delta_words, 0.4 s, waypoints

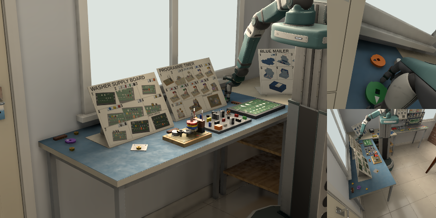R 375 830 2794, -23 97 -1, -5 0 100, 39, tips 15 10 125, 15 84 126, 6 44 71. Base. Camera 1625, 0 31 95, 100 1 0

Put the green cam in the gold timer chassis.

R up 1 close 2t500501499i500500500m500500503 B500500500
